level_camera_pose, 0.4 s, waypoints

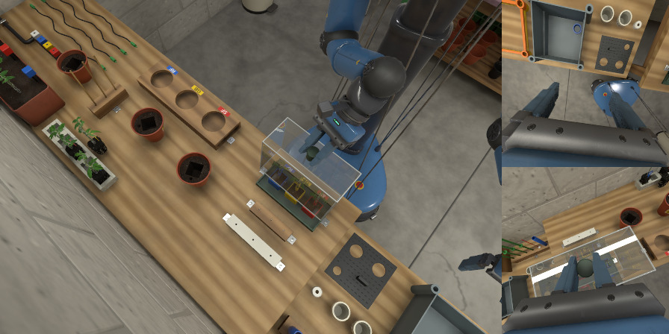R 138 654 299, -50 79 -35, -57 1 82, 29. L 537 758 28, -2 100 -1, -73 0 68, 94. Base. Camera 1790, 0 93 38, 100 0 0
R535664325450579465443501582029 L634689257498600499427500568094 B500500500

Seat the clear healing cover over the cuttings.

R535683326450578462443504582000
